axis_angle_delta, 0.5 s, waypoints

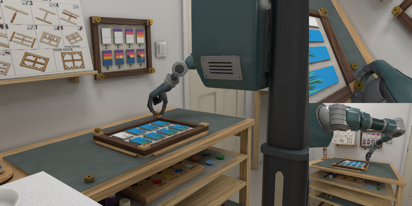R 567 -244 64, 0 0 -100, 82 57 0, 18, tips 15 30 124, 24 63 125, 6 64 125, -10 42 56, -22 42 51. Base. Camera -318 698 357, 68 -71 -19, -73 -69 -4

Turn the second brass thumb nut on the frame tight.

position: 0.0 0.0 0.0; rotation: 0.01 0.00 -1.00 34.8; gripper: 0.3; thumb: 0.1 1.1 -0.3; index: -0.1 -0.5 -0.1; middle: 0.0 -0.5 -0.2; ring: 0.0 0.0 0.0; little: 0.0 0.0 0.0
base: 0.0 0.0 0.0
